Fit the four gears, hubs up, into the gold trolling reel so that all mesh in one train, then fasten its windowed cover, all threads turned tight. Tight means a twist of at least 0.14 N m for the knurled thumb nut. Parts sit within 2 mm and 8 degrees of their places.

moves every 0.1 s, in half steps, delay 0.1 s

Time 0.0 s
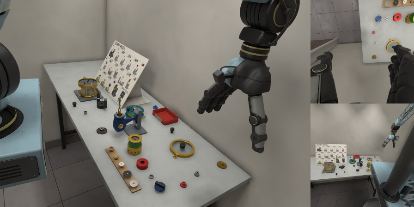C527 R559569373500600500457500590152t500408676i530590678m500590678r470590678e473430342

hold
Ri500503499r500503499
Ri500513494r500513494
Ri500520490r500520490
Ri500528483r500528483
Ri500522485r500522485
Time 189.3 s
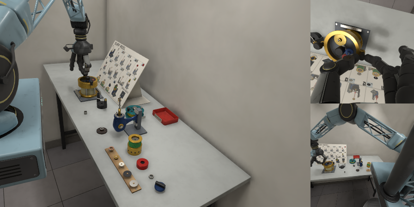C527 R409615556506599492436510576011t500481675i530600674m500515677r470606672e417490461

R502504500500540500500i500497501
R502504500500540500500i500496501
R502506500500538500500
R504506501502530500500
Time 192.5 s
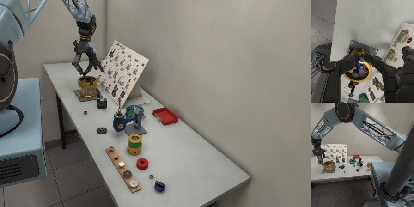C527 R408615557493600493565510575008t500483674i530606671m500514677r470613667e410489460

Rt500508497i500498501m500482492
Rm500483493
R506508493498498500500i500501500m500484493r500502498
R508510489498494500500t500499500i500507495m500492496r500505496
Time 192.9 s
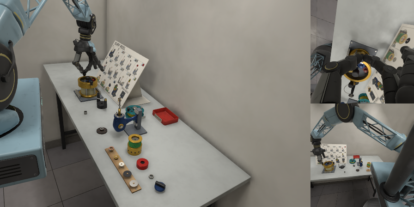C527 R408614557493600494565509575000t500488672i530604672m500511676r470611668e410489460

R509512486501488496500t500492502i500516489m500505500r500510492
R509508484508484491500t500487504i500516489m500512502r500510492
R509506486513478488500t500486504i500514489m500513502
R506504493510462492500t500487504m500511502
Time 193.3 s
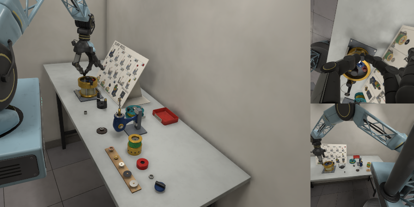C527 R409614556497600497559504581014t500481674i530620661m500518677r470615665e409487459

R500502498505444497500t500491502m500505501r500505496
R500498500502424498500t500498500i500505496m500500501
R500498500500410500500t500502500i500505496m500498500r500505496
R500498500500402500500r500505496
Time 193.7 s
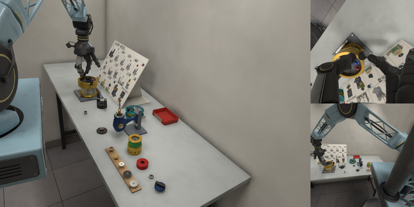C527 R410615555500600500517500599030t500472676i530621660m500525679r470618663e411483458

R500500500500402500500r500505496
R498498498500402500500r500505496
R498498498500402500500
R500500498500402500500
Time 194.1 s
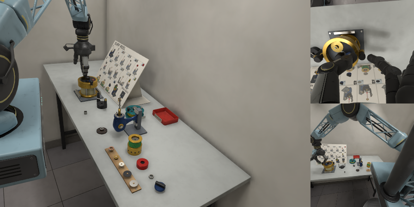C527 R409615555500600500448500585026t500475676i530624657m500524678r470624658e419484458

R500502500500402500500
R500500500500402500500r500502498
R498500498500404502500
R498500498500404502500
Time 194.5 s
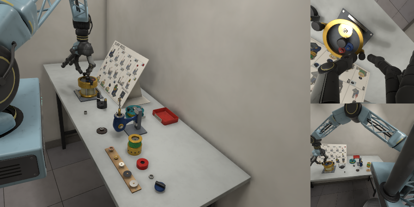C527 R409615555500600500404500529026t500475676i530625657m500524678r470623659e427486458

R500500498500406500500
R500500500500406500500
R498500498502414498500
R498502498506440489500
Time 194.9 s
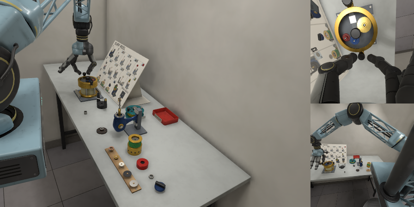C527 R409615555500600500408500462026t500475676i530625657m500523678r470623659e435488459

R496500497509468484500e467474491
R495498497509486487500
hold
hold
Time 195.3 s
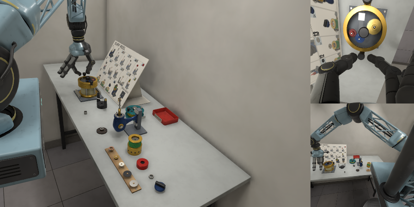C527 R408615555508599506419510442026t500475676i530625657m500523678r470623659e432485457

hold
hold
R500500500
R500502500
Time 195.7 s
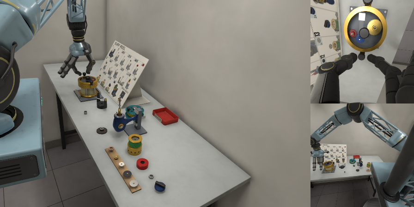C527 R409615555508599506419510442026t500475676i530625657m500523678r470623659e432485457

R498502500
hold
hold
R502498500500504500500t500502500m500499500r500502498
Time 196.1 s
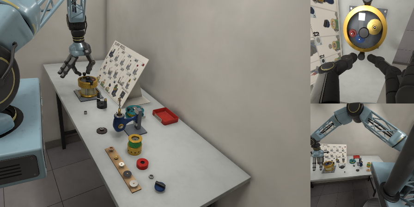C527 R408615555508599506419510442026t500475676i530625657m500523678r470623659e432485457

R502500500500508500500t500505500m500495500
R500500498500510500500t500506500
R500500498500514500500t500506500m500495500
R500498500500518500500t500501500m500494500
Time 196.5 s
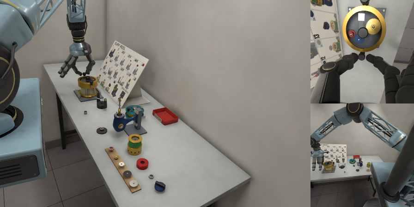C527 R409615555508599506416510447018t500478677i530625657m500519678r470622660e431485458

R500500500498522500500t500500499m500495500
R498500498498530500500t500507498m500494498
R500500500500536500500t500517493i500497503m500481491r500499500
R500500500500538500500t500527489i500493506m500468483r500496503
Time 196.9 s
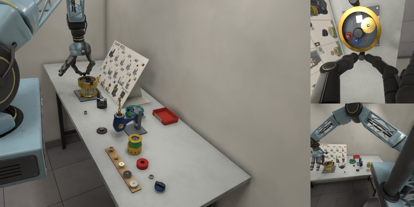C527 R409615555509600503407510464015t500478677i530625657m500517678r470622660e429485458

R500502500500540500500t500528487i500492506m500464480r500493506
R500502500500540500500i500492506m500464480r500494505
R498502498500540500500i500492506r500495503
R499502496500538500500i500492505r500496503
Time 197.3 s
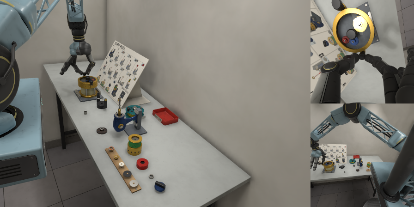C527 R409615556510600501401510492012t500481676i530615664m500516677r470612667e425486459

R499502496500538500500i500492505r500498501
R498504498500540500500i500492505r500501499
R498502498498540500500i500492505
R498502498498540500500i500492505r500497502
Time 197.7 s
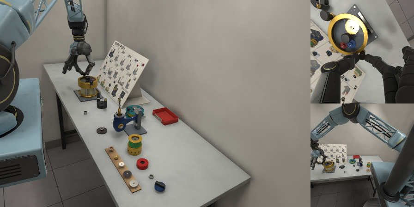C527 R409615556510599499403510520011t500481675i530606671m500516677r470608670e422487459

R498504498500538500500i500493504r500495503
R498504500500530500500
R498504500500520502500
R498504500500514502500m500464480r500498501
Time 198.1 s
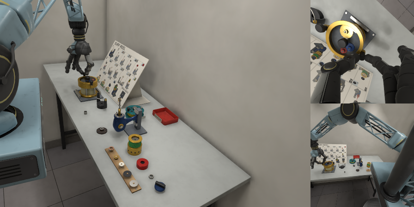C527 R409615555510599495410511542011t500482675i530598675m500516677r470604673e420488460

R498504500502514500500
R500500500500496500500
Rt500524489i500499500r500498501
hold
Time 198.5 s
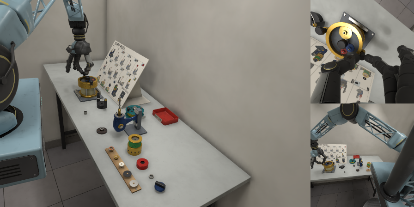C527 R409614555509599495411510544007t500484674i530598675m500514677r470602673e419488460

Rt500515493i500499500m500474486
hold
Ri500501499m500475486r500500499
R505510497t500505498i500511494m500487494r500509495
R505510497500498500500t500493502i500520488m500504501r500516490
R505510495500490500500t500486503i500519488m500513503r500516489
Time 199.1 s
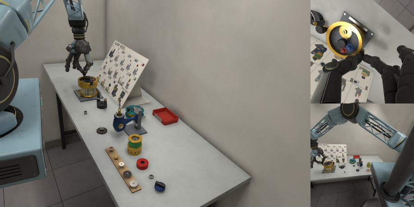C527 R408613556509599496411510544000t500488673i530599674m500510675r470602673e420488460

R505508495500480500500t500484504i500516489m500514503r500511492
R507508495500472500500t500482505i500511491m500514503r500510492
R504506499500468500500t500485504i500508494m500505501r500508493
R502498500500466500500t500496501m500501500
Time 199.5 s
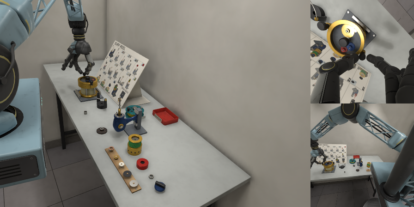C527 R409615555510599497406510533024t500476676i530621660m500523678r470620661e421487460

R500498498500464500500t500502500m500498500r500502498
R503502496500464500500t500504499r500503497
R500504498500466500500
R500502498500466500500
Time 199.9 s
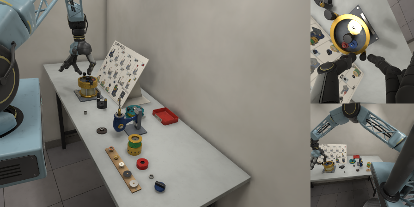C527 R410615555510599499401510508028t500473677i530625657m500524678r470622659e423486459

R500504498500466500500
R500504498500466502500
R500504500500466502500
R500504500500466500500
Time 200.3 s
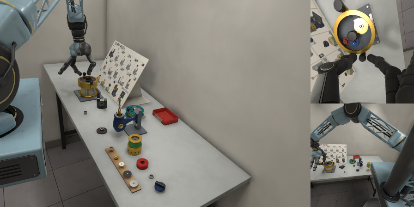C527 R409616555510599501402510483026t500474676i530625657m500523678r470622659e426486459

R500504498500466500500
R501502496500466500500
R500502498500468500500
R500502500502472500500
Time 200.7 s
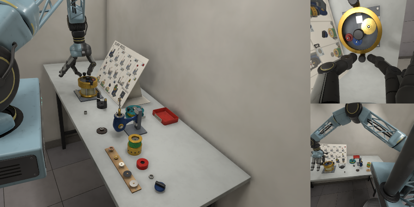C527 R409617555509600503409510459026t500474676i530625657m500523678r470622659e430486458

R500504500502478500500
R502502498500488500500
hold
hold
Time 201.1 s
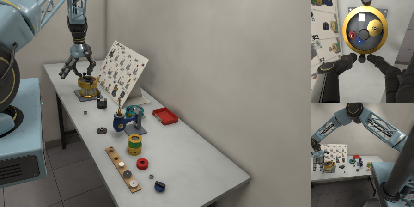C527 R409617555509599506417510445026t500474676i530625657m500523678r470622659e432486458

hold
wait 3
R502498500
hold
hold
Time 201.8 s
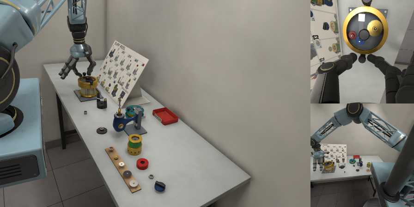C527 R410617555509599505417510445026t500474676i530625657m500523678r470622659e432486458

R500500498
hold
R498496500
R494492501
R494492501
hold
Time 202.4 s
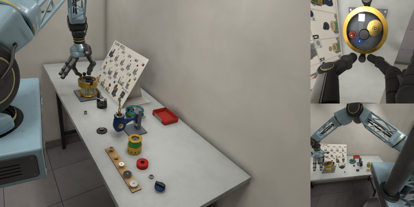C527 R409617555509599505417510445026t500474676i530625657m500523678r470622659e432486458

R500498498500500502500
hold
Rt500502500m500498500r500503497
R500500500t500505500m500495500
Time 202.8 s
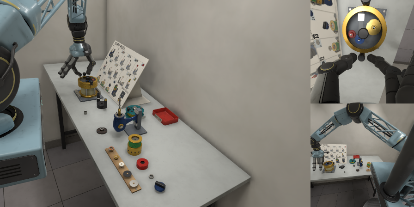C527 R409616555508600505417509445026t500474676i530625657m500523678r470622659e432486458

R500500500500502500500t500505500m500494500
R500500500500504500500t500505500m500494500r500503497
R500500500500506500500t500500499m500494500
R500500500500508500500t500499500m500494500
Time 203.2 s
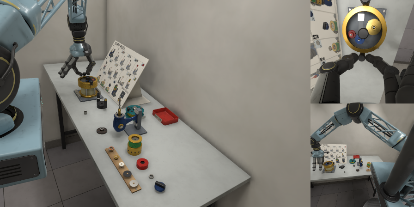C527 R409616555508600505416509446017t500478676i530625657m500518679r470621660e432486458

R500500500500510500500t500509497i500498502m500489495r500502498
R500500500502514500500t500519493i500494505m500476488r500499501
R502500500502518500500t500527488i500493506m500465480r500496504
R500498500500524500500i500493506r500493505
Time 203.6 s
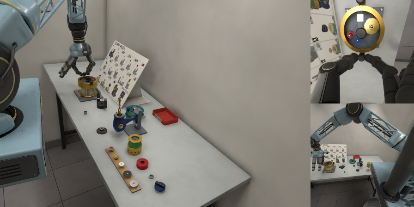C527 R409616555508600505412509452013t500478676i530623658m500515678r470620661e431486458

R500498500498530500500i500492506r500492506
R500498500500532498500i500492506r500492506
R500496500500532498500i500492506r500492505
R500496500500526500500i500492505m500465480r500494504
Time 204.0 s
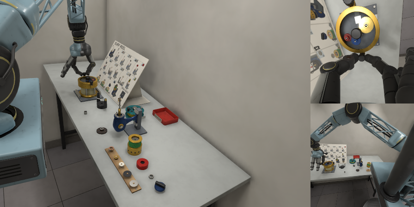C527 R409616555509600503405509471012t500480675i530613666m500515678r470612668e428486459

R500500498500492500500
Ri500497502r500496502
Ri500495503m500465481r500497501
hold
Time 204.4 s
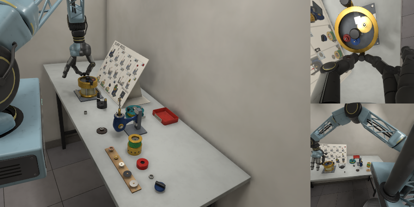C527 R409616555509600503404509472012t500480675i530606671m500515678r470605672e428487459

Ri500498501r500496502
Rt500515494m500478490r500498501
R500498498t500503499i500502499m500496499r500500501
R500496498t500499500i500502499m500501500r500502499
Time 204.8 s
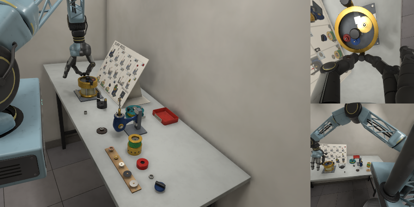C527 R409616555509600503404509472013t500479676i530603673m500515678r470601674e428486459

R500496498
R500496498t500499500
R500496498m500500499
R500492500t500496499m500503499
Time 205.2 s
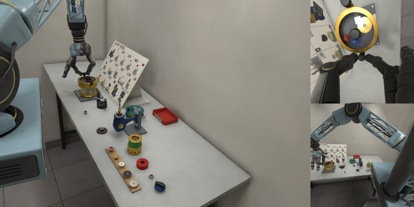C527 R409616555509600503404509472017t500477676i530605672m500517678r470603673e428486459

R500488500t500492499i500509494m500510499r500510494
R500482500t500489500i500512492m500513500r500515490
R500476498t500488500i500515489m500513500r500515490
R500466498500500502500t500493501i500509493m500508501r500512491
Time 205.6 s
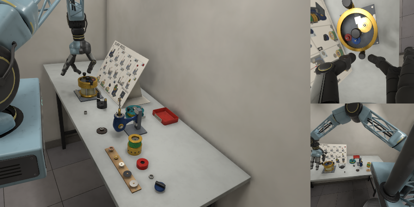C527 R409613555509600503404509472035t500469676i530614666m500527677r470613666e428485458

R500452500499500504500t500497500i500507494r500508493
R502438500499500504500i500505495r500505495
R502422498499502506500i500504496r500503497
R504416491497502505500r500503497
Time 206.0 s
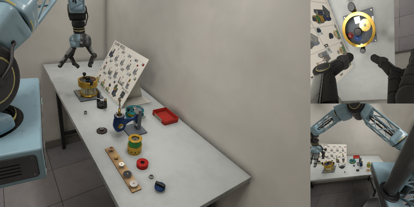C527 R409602555507600502404507472045t500465676i530622659m500533678r470620661e430480455

R509418475497502505500r500503497
R514438460497502505500r500503497
R518466451499500506500r500503497
R518492453499500506500r500503497
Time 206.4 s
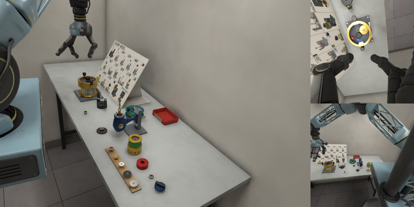C527 R411587549503600501404503474045t500465676i530624657m500533678r470618662e434470448

R514506462r500503497
R509506477498502502500r500503497
R504502489
Rr500505496
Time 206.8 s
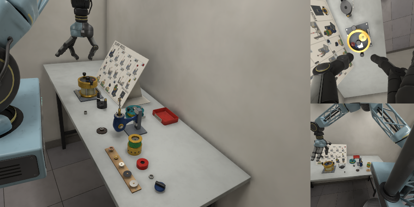C527 R413588542501600501403501474045t500465676i530624657m500533678r470616665e438464443

Rr500506495
hold
Rr500505496
Rr500505496
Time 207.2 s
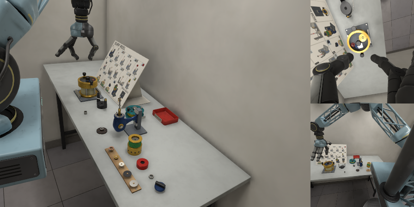C527 R413588542501600500403501474045t500465676i530624657m500533678r470619662e438464443

Rr500505496
Rr500503497
hold
hold
